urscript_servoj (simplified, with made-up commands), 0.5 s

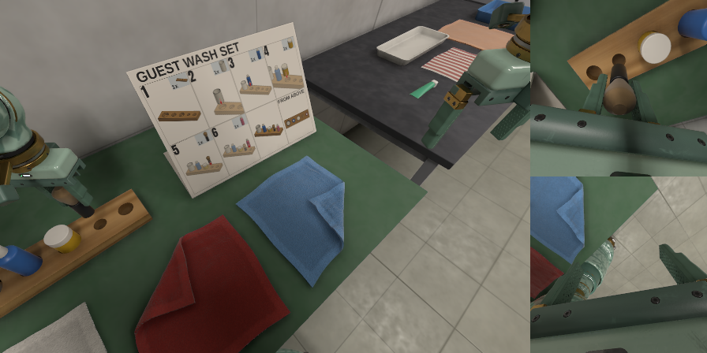R joints 117 64 -92 113 -120 125 -2, 432 -310 1081, 0 0 -100, 15 -99 0, 110. L joints 65 75 -60 116 118 -112 77, 413 378 928, 0 0 -100, -3 100 0, 33. Torso joints 302. Base. Head 0 52. Camera 155 0 1331, 62 0 -79, 0 -100 0
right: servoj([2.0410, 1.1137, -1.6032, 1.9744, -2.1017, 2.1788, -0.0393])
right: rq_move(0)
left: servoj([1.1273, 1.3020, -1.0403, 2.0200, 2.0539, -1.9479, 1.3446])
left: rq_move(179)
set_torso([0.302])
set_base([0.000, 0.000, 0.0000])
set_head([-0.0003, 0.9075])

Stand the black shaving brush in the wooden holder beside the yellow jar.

left: servoj([1.0681, 1.2975, -1.0500, 2.0128, 1.9722, -1.8708, 1.3042])
left: rq_move(190)
set_base([0.000, 0.000, 0.0004])
set_head([-0.0021, 0.9079])
